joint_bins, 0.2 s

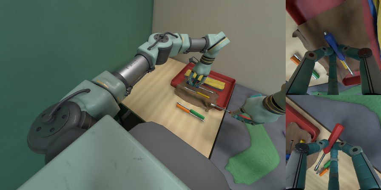R joints 100 39 -95 115 -128 97 43, 511 -151 95, 29 5 -96, -95 -7 -30, 7, tips 0 -20 146, 6 5 146, -6 5 146. L joints 96 8 -101 50 -111 108 9, 628 83 64, -5 0 -100, 100 5 -5, 7, tips 0 19 146, 5 -5 146, -6 -5 146. Torso joints 255. Base. Camera 86 48 486, 49 41 -77, 64 -77 0

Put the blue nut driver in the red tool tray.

128 128 128 128 128 128 128 0 128 128 128 128 128 128 128 128 128 125 126 128 122 129 127 125 0 128 128 128 128 128 128 128 128 128 128 128 128 128
